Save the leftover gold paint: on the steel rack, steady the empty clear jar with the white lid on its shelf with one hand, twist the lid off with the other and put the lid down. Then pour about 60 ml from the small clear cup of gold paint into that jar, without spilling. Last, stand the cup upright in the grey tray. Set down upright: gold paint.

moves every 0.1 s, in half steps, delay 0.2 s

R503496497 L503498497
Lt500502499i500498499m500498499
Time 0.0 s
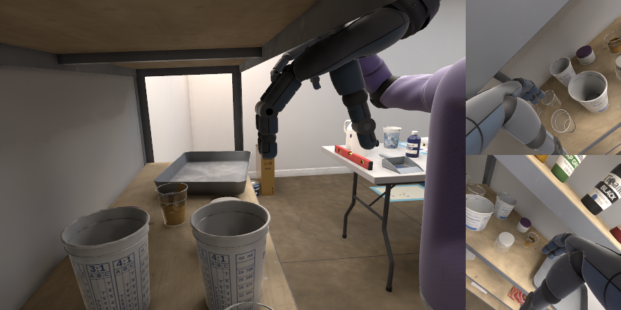C515 R535503424500600499400500495083t517489604i526592607m507592607e606510449 L515516315501600500600499505083t517511604i526408607m507408607e539475240

Lt500508496i500492496m500492496
Lt499514492i500485491m500485491
Lt498515489i500484488m500484489
Lt499513490i500486489m500490492
R503498497 Li500492493m500492493
Lt501504496
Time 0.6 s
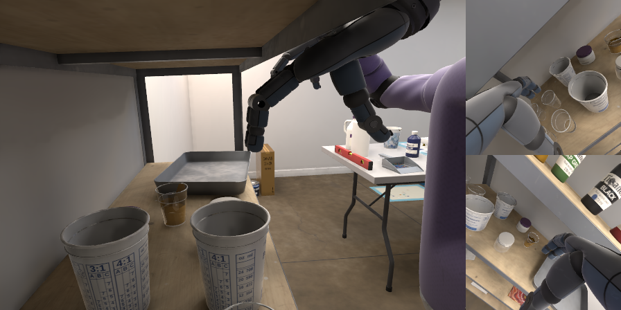C515 R535503423501600499400500495083t517489604i526592607m507592607e605510449 L515516315501600500600499505083t516525595i526393597m507393597e539475240

hold
Lt501500499i500501501m500501501
R499510496498498507500 L510506505507500502500t501494506i500512509m500512509
R493530490495496518500 L520522517518502502500t500489509
R491548484493496525500 L530536524525502501500i500508506m500508506
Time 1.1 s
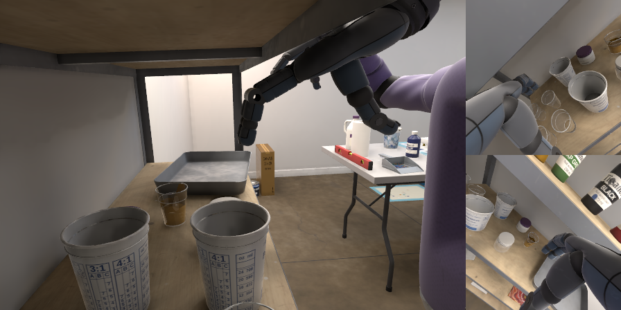C515 R535503423500600499400500495083t517489604i526592607m507592607e606510449 L516516315500600501600500505083t517530590i526388593m507388593e539475240

R488558481490494531500 L535542530531502502500i500504503m500504503
R485562481490494533500 L535546533534502502500t500499500i500504501m500502500
R484564479490496533500 L535546533535504503500t500505496i500502501m500502501
R476568473490498533500 L532542533537506502500t500501500
R471572467491500535500e547548468 L530540530535508500500t500499501
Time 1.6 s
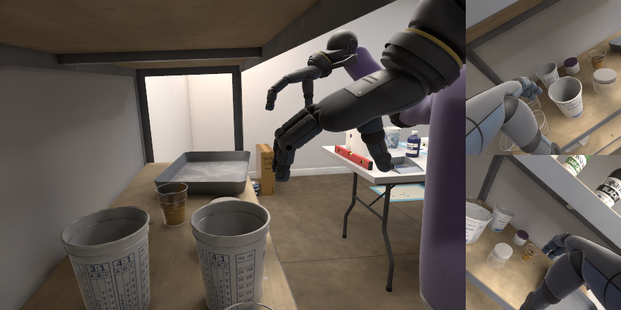C515 R530519419474596490404473492083t517489604i526592607m507592607e619524446 L523527324498596528600501503083t517520599i526400601m507400601e536484239

R464572463493506534500e531542472 L523536528533508500500
R457570458496510531500e508546476 L516528526531510499500t500498501
R454564455497512527500e484558477 L510522523530514497500t500495502i500506502m500503501
R451558455497514521500e465574473 L506516519527516497500t500487504i500512503m500506502
R449554455499518514500e445586463 L500516518527516500500t501500500i500499500m500499500
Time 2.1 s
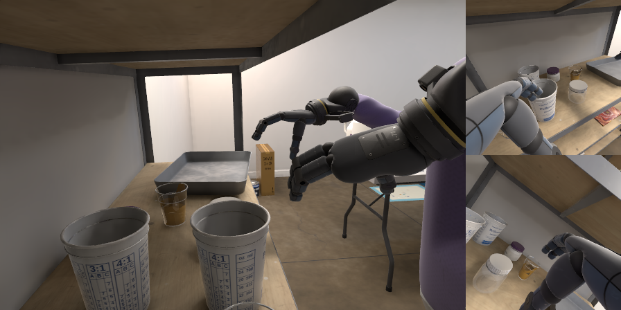C515 R519539409446583486416446499083t517489604i526592607m507592607e629538438 L529537334502583556600501495083t517520599i526400602m507400602e533500236

R446548455501522501500e423584459 L500522524530514500500t500503499
R446540455499526490500e406570461 L500532533531510499500
R452528462497526481500 L505548547531502502500
R463516471497522476500 L507562558530490503500
R471508480497520470500 L504564561527482503500e530610557
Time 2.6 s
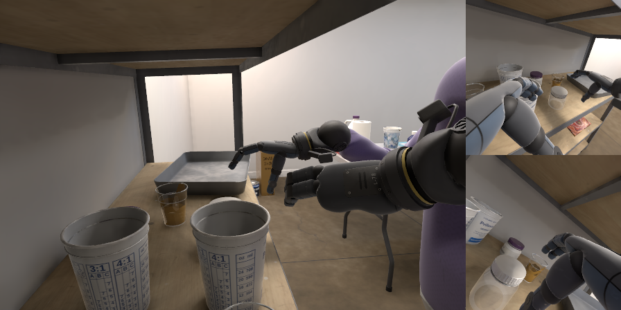C515 R503552397442582496419444517083t517489604i526592607m507592607e612559428 L529544343509564576599504484083t517518600i526400602m507400602e534517232

R477502483496518469500 L499562555525476501500t500501500e538598557
R479498486496516469500 L491554543525474501500e544588552
R481498485496516469500 L483546535524472500500
R481498485496516469500 L477540529523472498500e556576544
R479498486496516469500 L475534526521472497500e563574543
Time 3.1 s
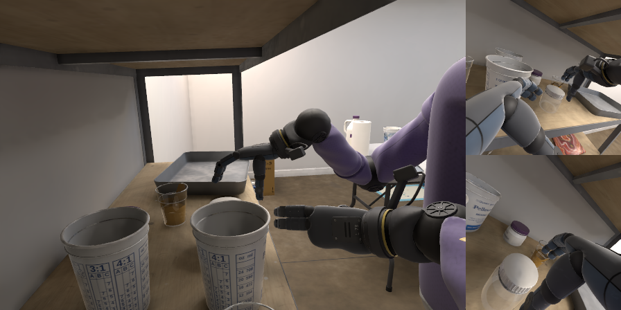C515 R496555392467595501411469533083t517489604i526592607m507592607e586561423 L527560358492544590600507505083t517519600i526400602m507400602e543545246

R481498488496516471500 L473530521520474498500e564564542
R484498488496514474500 L475526517519478497500e560550540
R488498489497510479500 L482522513516482497500
R492498491499508484500 L487516509510486499500
R496496496 L494506505506492500500
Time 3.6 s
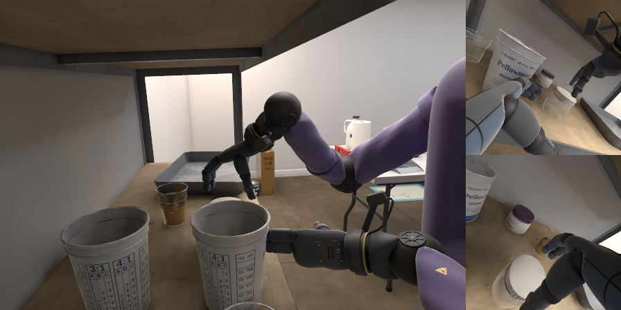C515 R491555388495600500411495546083t517489604i526592607m507592607e565558414 L519570365471527592596501529083t517519600i526400602m507400602e559563258

R500496497 L500498500
R503496497500500500500
hold
hold
hold
R504496499 L503496497
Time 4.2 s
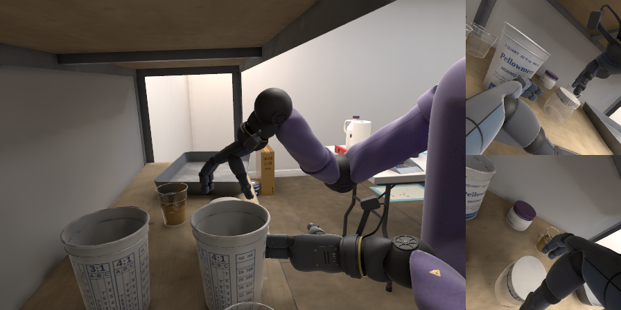C515 R490555387500600500413500549083t517489604i526592607m507592607e561557412 L518571366467524591594500534083t517519600i526400602m507400602e563565262

R506494497 L504494496
hold
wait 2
R499506496
R495516494
R496524496
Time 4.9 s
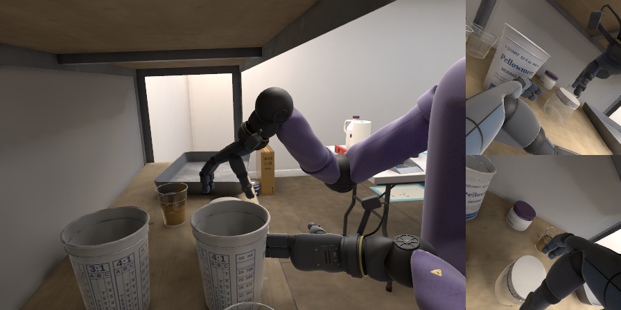C515 R491555387500600500413500549083t517489604i526592607m507592607e561557412 L518571365467524591594500534083t517519600i526400602m507400602e563565261

R499526496
R502524496
R502520496
R503512497
hold
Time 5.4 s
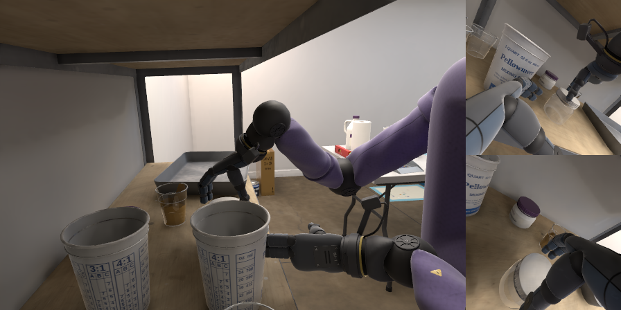C515 R489561387500600500413500549083t517489604i526592607m507592607e563559411 L518571365467524591594500534083t517519600i526400602m507400602e563565261

hold
R501496499
Rt500505501i500494500m500494500
Rt500511501i500488500m500488500
Rt500508501i500488500m500488500
Rt500506500i500495500m500495500
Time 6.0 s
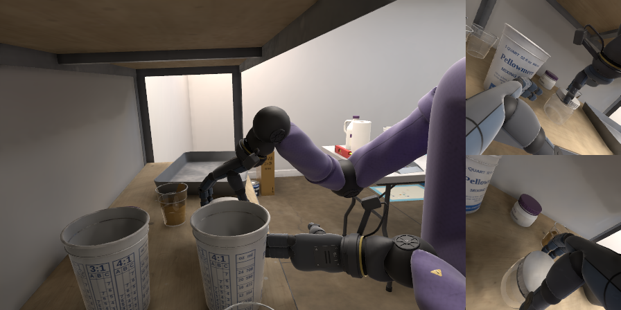C515 R489563387500600500413500549082t517492605i526589607m507589607e564560411 L518571365467524591594500534083t517519600i526400602m507400602e563565261

Rt500507501m500499500
Rt500520502i500490501m500496501
Rt501530500i500480499m500490500
Rt501532499i500477498m500487500
Rt501531498i500475498m500486500
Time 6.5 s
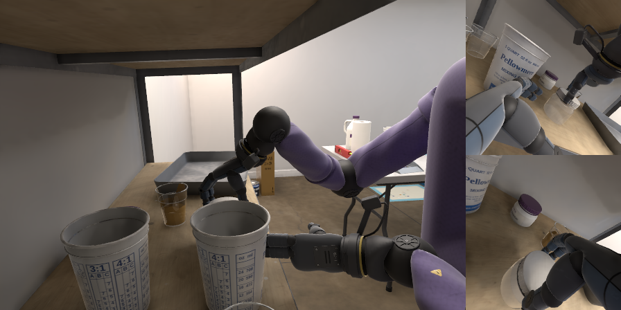C515 R489563387500600500413500549070t517499606i526584607m507584607e564560411 L518571365467524591594500534083t517519600i526400602m507400602e563565261

Ri500476498
hold
Rt500531498
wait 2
R504496496
R515486492
R528478483
R548482473e508504503
R564490461e513486529 L500500500
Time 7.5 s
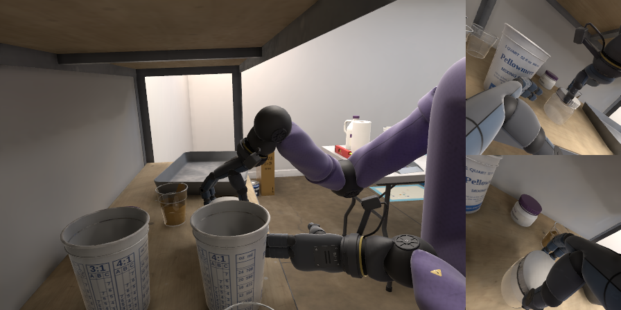C515 R490562386500600500413500549069t518499606i526584607m507584607e564560411 L518571365467524591594500534083t517519600i526400602m507400602e563565261

R569496460e512454562 L486506515500508500500
R563500465e506440567 L473512533500516500500
R544512477499500499500e508462541 L467514541500520500500
R522518488 L468512539500522500500
R509512495 L474506531500518500500
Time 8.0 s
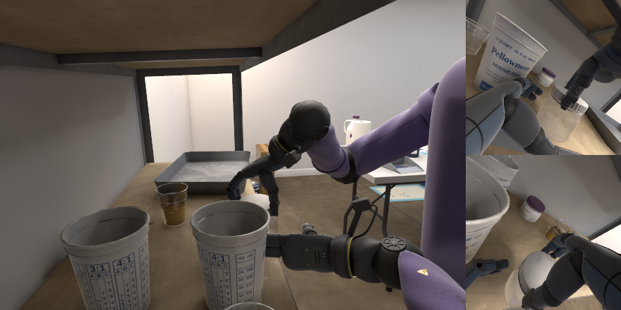C515 R506561378499600501413499549069t518499606i526584607m507584607e566552421 L515573369472524593596500528083t517519600i526400602m507400602e561563264

L482502522500514500500
L494500511
Rt498531498
hold
L501496499
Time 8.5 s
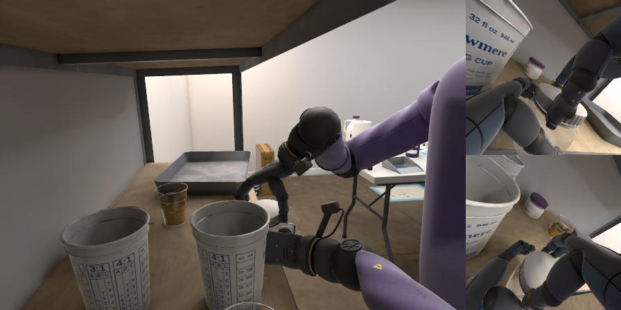C515 R509563377500600500413500549069t518499606i526584607m507584607e568551423 L508576377487524596599500514083t517519600i526400602m507400602e558558269

hold
Lt500499499
R503498497t499516501i500488500m500493500
R506498500t501500500i500499500m500499500 L506496500
R506498503t500498500i500502500m500502500 L508496503500502500500t501500500
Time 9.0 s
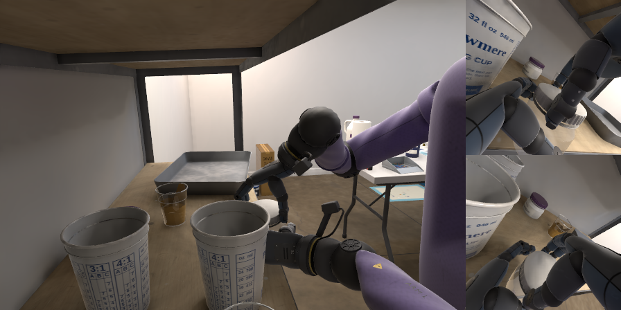C515 R509563377500600500413500549069t517499606i526584607m507584607e568551423 L509576378486524596599500514083t517519600i526400602m507400602e558558269

R506496503t500496500i500504500m500504500 L510496505
R506496503t500493499i500507500m500507500 L508496503
R507496505t500492498m500507500 L510498502t499500500
R506496503t500495499m500504500 L508498500500502500500
R504496502 L507496502
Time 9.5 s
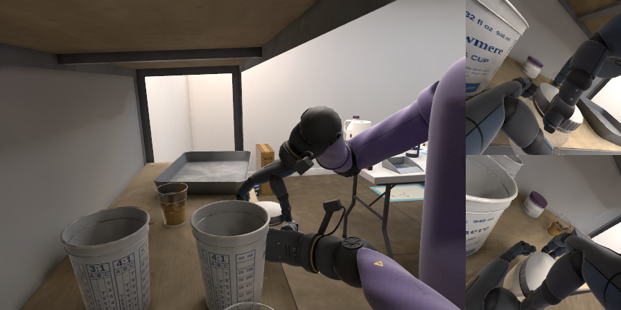C515 R510563378500600500413500549082t517492605i526590607m507590607e569551424 L510575379487524596599500513083t518519599i526400602m507400602e559558270

R504496502
hold
hold
hold
R500496497t500513501i500488500m500488500 Lt500492505i500512505m500512505
L499498499t500490506
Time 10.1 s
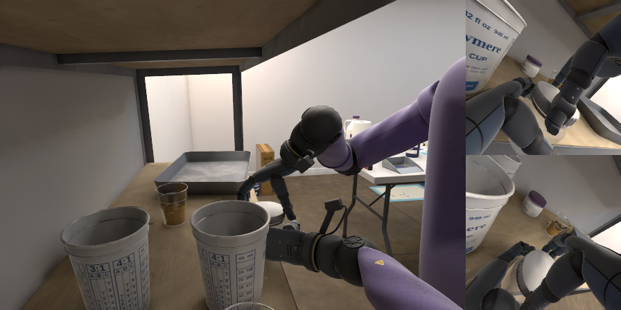C515 R510563379500600500413500549083t517489604i526592607m507592607e570550425 L511575380488524596599500512083t517519599i526400602m507400602e559558271

R499498499t500508501i500488500m500488500 Li500511504m500511504
Rt500505502i500499500m500501500 L499496499t500487503i500511501m500511501
Rt500509503i500498501 Lt500495502i500504501m500503501
R501498499t499511501i500495500m500498500 Lt500484503i500512501m500506501
Ri500492500m500496500 Lt500473503i500520500m500510501
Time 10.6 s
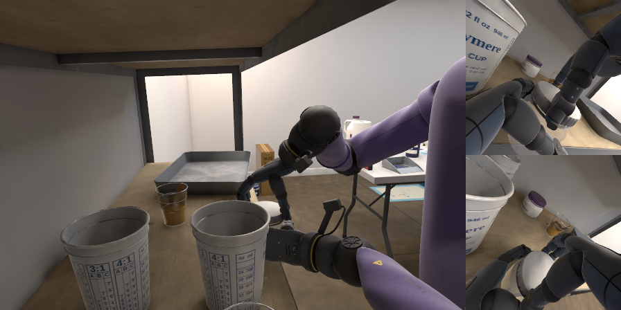C515 R509563379500600500413500549073t517495606i526584606m507584606e570550425 L510576380488524596599500512082t517510604i526412606m507412606e559558271

Rt499509501i500490500m500494500 Lt500469503i500524500m500513501
Rt499510501i500490501 Lt500468502i500528498m500517500
Rt499512501i500489501m500494501
Rt499513501 L501498499
R503498497500496500500
R503498497500480500500t499515501i500487500m500493500 Le496496501
R503496497499460499500 L503500497
R503496497499442499500t496517501i500486500m500492500
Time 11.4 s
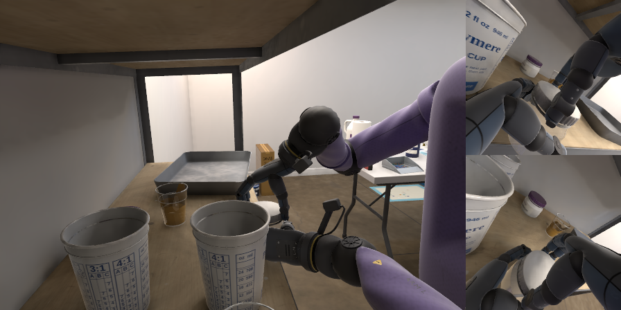C515 R509563379500600500412500548071t518498606i526584607m507584607e570550425 L510576380488524596599500512079t517507605i526412606m507412606e559558271

R503498494500428500500t492518501i500485500
R503498494500416500500t490519501
R503498494499406499500t490520501i500484500m501491501 Lt498469503
R504498496499406499500t493521501i501483500
R501498499499410499500t499523501i501482500e507442526
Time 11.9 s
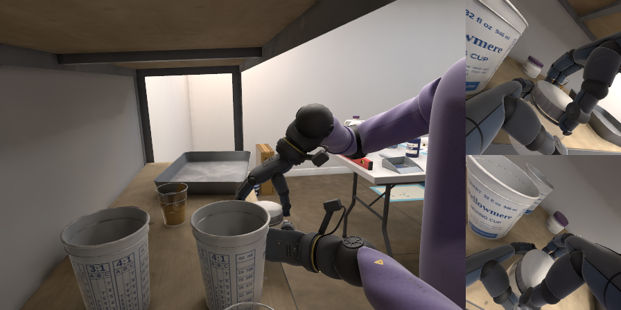C515 R509563379500600501400500495070t520498606i526584607m507584607e580541436 L510576379486524596599500514079t518506605i526412606m507412606e559558271

R501498499500416500500e491452514
R501500501500420500500t502525500i500481499m500490500
R503500500501420499500t502526500 Lt498468503i500527499
R501500499501416499500t501527500i500480499
R502502496501410499500t501528500i500479499m500489500
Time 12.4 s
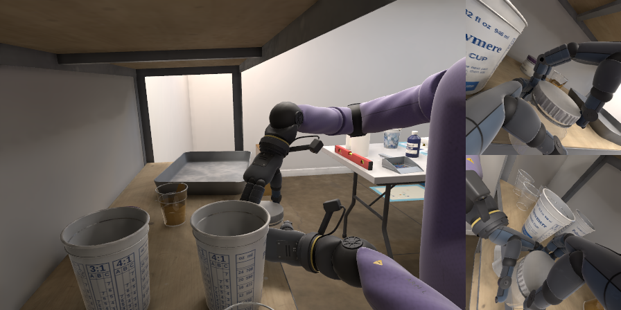C515 R509563379500600500437500423070t515498606i526583607m507583607e581529442 L510576379488524596599500513081t518508605i526412606m507412606e559557271

R503502497501408499500t500529499
R503502497503406497500t500530499i500478498m500489500
R504502496504406499500
R504502496503424500500
R503502497503460500500
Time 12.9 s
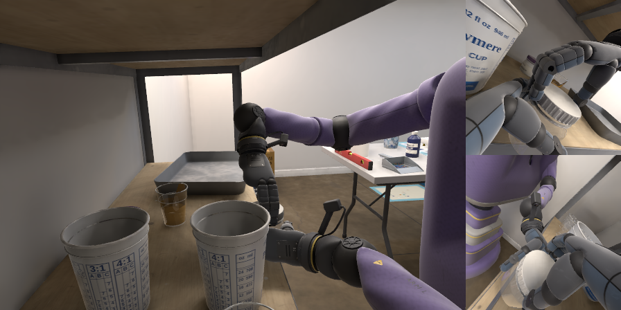C515 R509563379500600499516499401069t516498606i526583607m507583607e566536432 L510576380488524596599500513080t517508605i526412606m507412606e559558271

hold
hold
hold
R501498499500500500500
hold
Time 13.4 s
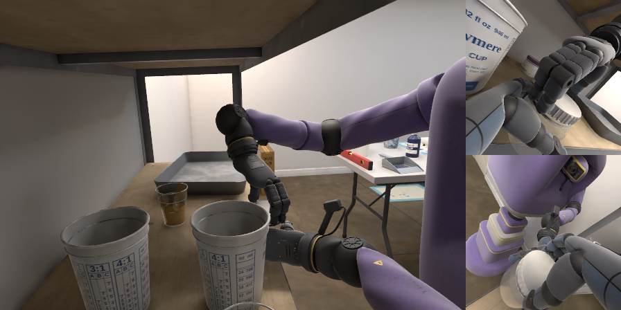C515 R509563379500600499548499413069t516498606i526582607m507583607e559537427 L510576380488524596599500513080t517508605i526412606m507412606e559558271

R503498497
hold
R503498497500500500500t501531499
hold
hold
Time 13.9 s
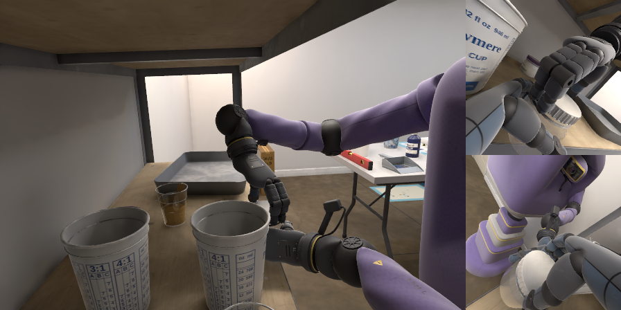C515 R509563379500600498548498412069t516498606i526582607m507583607e560537427 L510576380488524596599500512080t517508605i526412606m507412606e559558271

Lt498470503i500528499m500517501
hold
Rt501517501i500488500m500494500
R503500497504500502500t500502500i500499500m500499500
R504500496506498500500t500498500i500502500m500502500
R503500497t500497500i500504500m500504500
Rt500494499i500509500m500508500
Rt500495499m500508500
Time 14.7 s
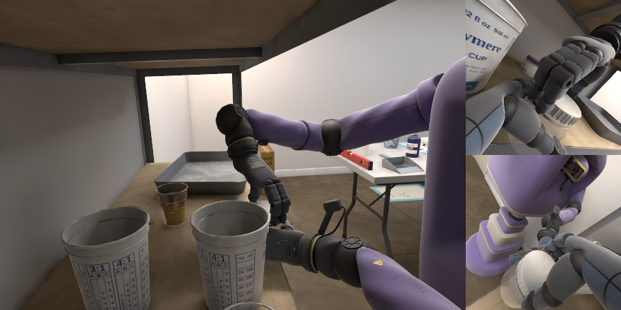C515 R510563379500600500549500413073t517495605i526584607m507584607e559537427 L510576380488524596599500512081t516508605i526412606m507412606e559558271

Rt500496499m500505500
Ri500505499
Rt501500500i500505499
Rt500501500
R504496496i500506499
hold
R503496497t500499500i500507498
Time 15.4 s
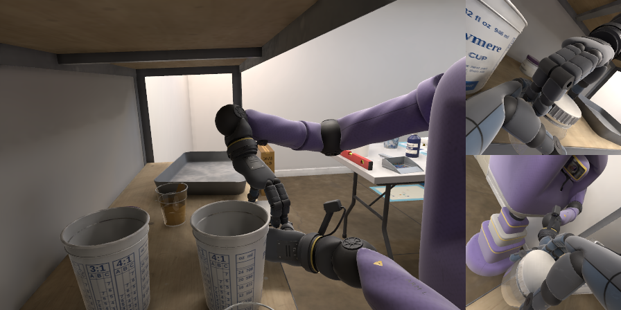C515 R509563379500600500549500413083t517490604i526590607m507590607e559537427 L510576380488524596599500512081t516508605i526412606m507412606e559558271

R503496497
R503496497500520500500
R503496497500558500500i500506498
R503496497501586501500
R503498497500596503500
R501496499500594503500i500501500 L501498499
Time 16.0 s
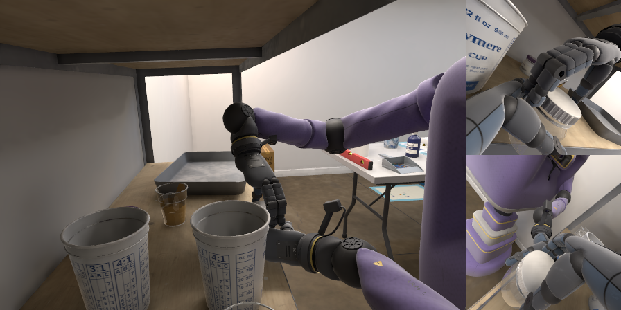C515 R509562379501600500522500402083t517489604i526593606m507593606e563537430 L510576380488524596599500512080t516508605i526412606m507412606e559558271

R501496499500590500500i500499500
R500496497499586501500
R502498496500582503500i500499500 Lt499471503m500518501
R503496497500578500500
R503496497500578500500
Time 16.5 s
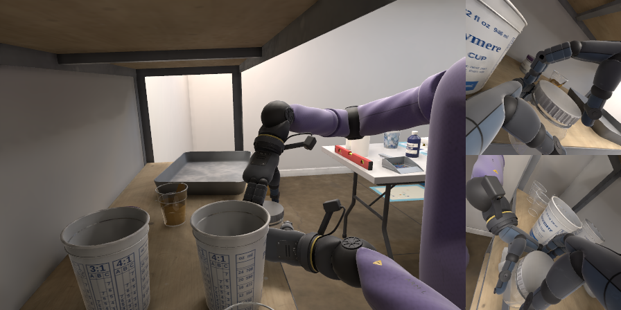C515 R509563379500600500440500420083t517489604i526592606m507592606e580530441 L510576380488524596599500512081t516508605i526412606m507412606e559557271

R503496497499580501500e499522493
R502496496499582501500
R501498499500588500500
R501496499500594500500
R501498499500596500500
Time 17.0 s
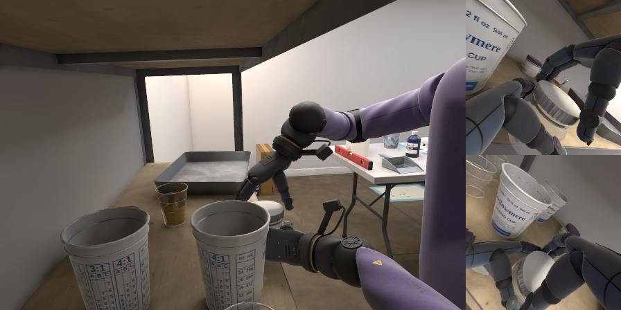C515 R510563379500600500401500485083t517489604i526592606m507592606e581532441 L510576380488524596599500512080t516508605i526412606m507412606e558558271

R500498497501582501500
R502496496501544501500
hold
R503498500
R501498499501500499500
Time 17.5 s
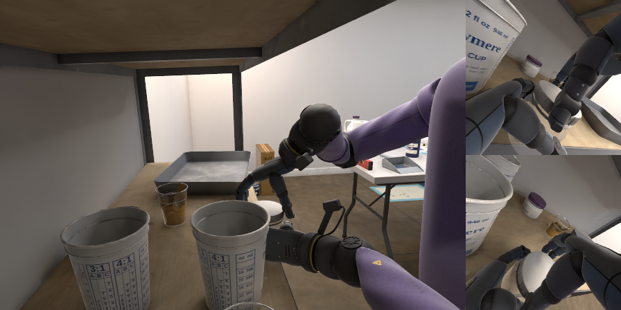C515 R509562379499600500412500548083t517489604i526592607m507592607e569546428 L510576380488524596599500512080t516508605i526413606m507412606e558558271

R503498497
hold
Rt500509502i500490500m500490500
R501498499t500512501i500488500m500488500
Rt500508501i500489500m500489500
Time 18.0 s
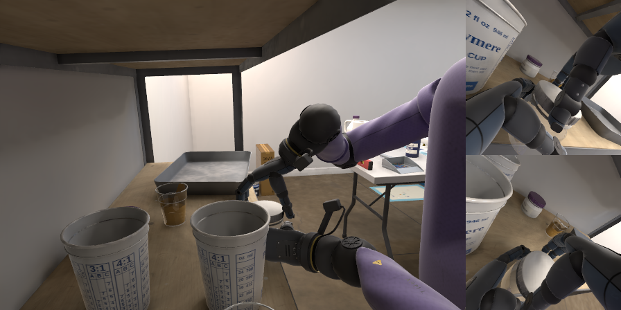C515 R510562379500600500413500549083t517489604i526592607m507592607e569546428 L510576380488524596599500512080t516508605i526413606m507412606e559558271

Ri500501500m500502500
Rt500509502i500494501m500497501
Rt500522502i500486500m500493501
Rt501532499i500476498m500487500
Rt501531499m500487500
Rt501531499i500476498m500487500
hold
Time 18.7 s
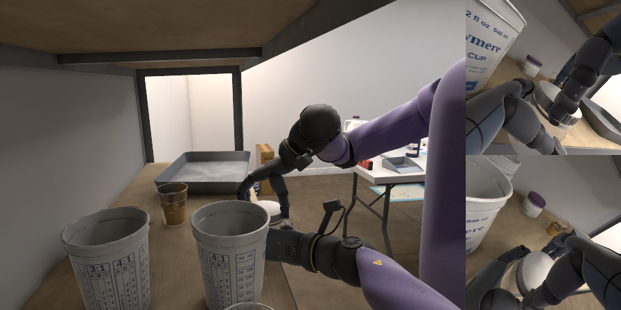C515 R510562379500600500412500548070t517499606i526584607m507584607e569546428 L510576380488524596599500512080t516508605i526413606m507413606e559558271

Lt499472503
hold
R503498497500484500500
R501498499500446500500
R501498499500416500500
R504498499500406500500
R503498497499406499500
R501500499499414499500e528436531
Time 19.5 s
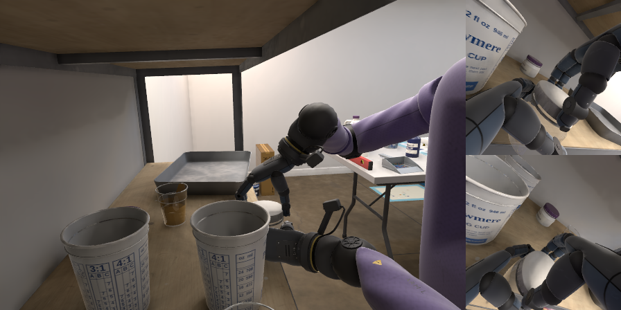C515 R509563379500600500401500515070t518499606i526584607m507584607e576540435 L510576380488524596599500513080t517508605i526413607m507413607e558558271

R501500499500420500500e513438523
R501500499500424500500
R501500499500426500500
R501500499501426499500
R501502499501422499500
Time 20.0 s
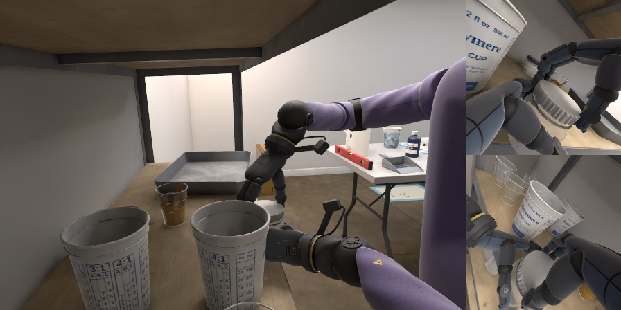C515 R510562379500600500421500438070t518499606i526584607m507584607e583525443 L510576380488524596599500513080t517508605i526413607m507413607e559557271

R501502499500416497500t498531498
R501502499500410497500
R502504496501404499500e429526457
R503504497504402499500
R503502497503408497500
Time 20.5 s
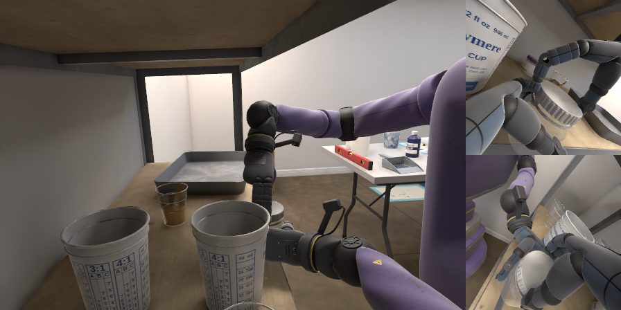C515 R509562379500600499487499401070t519499606i526584607m507584607e573531438 L510576380488524596599500513080t517508605i526413607m507413607e559557271

R503496497503438497500
R503488497
R503488497
hold
hold
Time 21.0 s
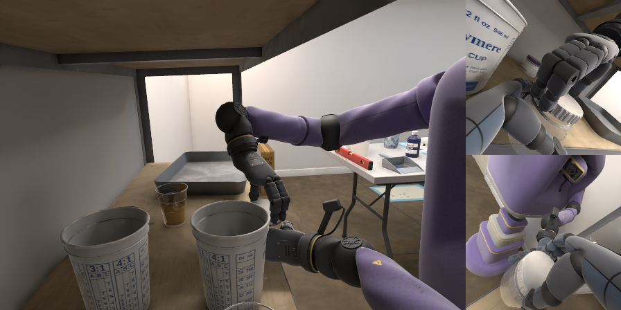C515 R509561379500600500548500412070t517499606i526584607m507584607e559534428 L510576380488524596599500512080t517508605i526413607m507413607e559557271

R500470503500504500500
R497448511500508500500
R490462531500518500500
R482488546500530500500
R480500553501534501500
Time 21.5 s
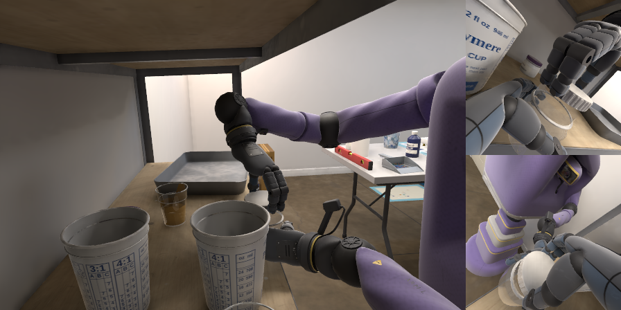C515 R509555380500600500546500411070t517499606i526584607m507584607e558531429 L510576380488524596599500512080t517508605i526413607m507413607e559557271

R483500550501534501500
R489498545500536500500
R495496539501536501500
R501494534501534501500
R507494529500534500500
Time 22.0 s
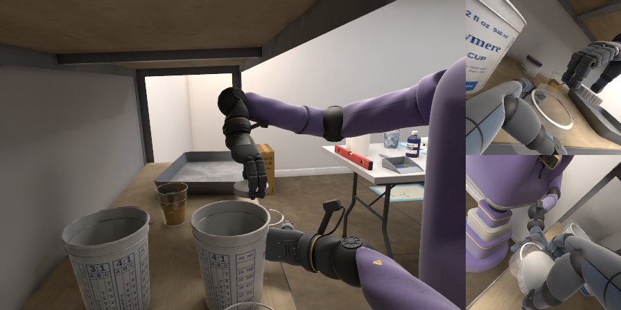C515 R503554394500600500516500401070t517499606i526584607m507584607e564529434 L510576380488524596599500512080t517508605i526413607m507413607e559557271

R508502527500534500500
R507514526501534501500
R501528528501534501500
R497542532500534500500
R493558534500534500500
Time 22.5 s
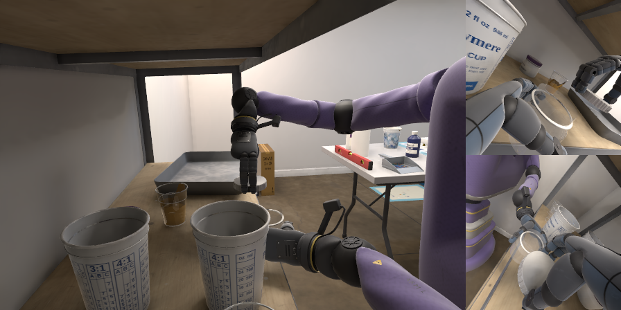C515 R504556403500600500483500401070t517499606i526584607m507584607e575525441 L510576380488524596599500512080t517508605i526413607m507413607e559557271

R491568535501532501500
R492568526501524501500e511508501
R496564517501514501500
R500550506501506501500
R501534499500502500500
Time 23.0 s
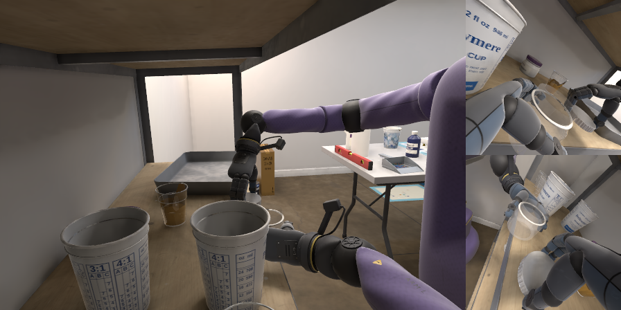C515 R501572411500600500454500411070t517499606i526584607m507584607e581526443 L510576380488524596599500512080t517508605i526413607m507413607e559557271

R501516499
hold
hold
R501498499500500500500
hold
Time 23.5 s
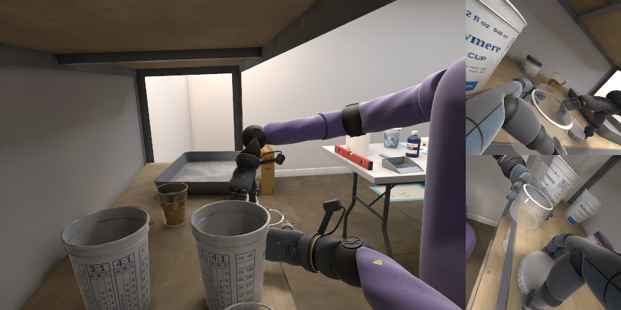C515 R500581413500600500452500412070t517498606i526584607m507584607e581528442 L510576380488524596599500512080t517508605i526413607m507413607e559557271

hold
hold
R501496499500500500500
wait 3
Rt500530499i500478498m500489500
R503498497t500514501i500490500m500495500
R506500497501500499500t500499500i500501500m500501500
Rt500498500i500502500m500502500
Rt500496500i500504500m500504500
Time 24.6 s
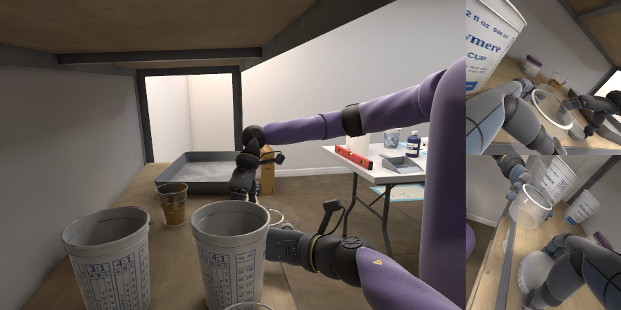C515 R500581413500600499452499412070t517498606i526584606m507584606e581528442 L510576380488524596599500512080t517508605i526413607m507413607e559557271

Rt500493499i500507500m500507500
Rt500493498i500508500m500508500
Rt500496499i500507500m500504500
hold
Lt500473504i500528499
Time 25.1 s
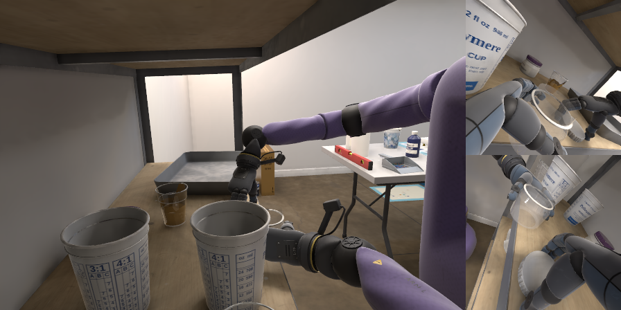C515 R501581413500600500452500412083t517491605i526591606m507591606e581528442 L510576380488524596599500512080t517508605i526413607m507413607e559557271

hold
hold
Ri500501500m500498500 Lt499472504i500527499m500516501
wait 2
R503478494501502501500i500501500m500498500
R505446490501508501500
R511436482500518500500i500499500
R517450471500528500500m500499500
